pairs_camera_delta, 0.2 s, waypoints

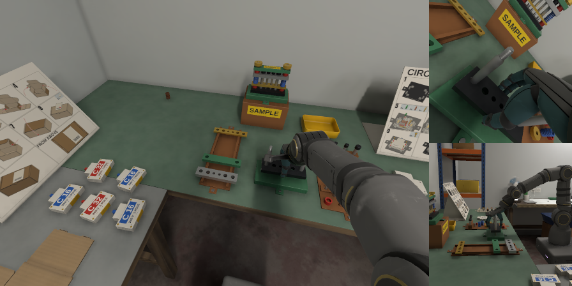R 213 74 637, -1 74 68, 23 -66 72, 46, tips 12 9 104, 18 68 105, 3 68 105. Base. Camera 1345, 0 -73 -69

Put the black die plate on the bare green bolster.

position x=+0 y=+14 z=+12 rotation rx=+0.0 ry=-0.1 rz=-0.1 grip=-15 thumb thumb_x=+3 thumb_y=+29 thumb_z=-7 index index_x=+0 index_y=-20 index_z=-4 middle middle_x=+0 middle_y=-11 middle_z=-3 | base forward=+0 left=+0 turn_left=+0.0
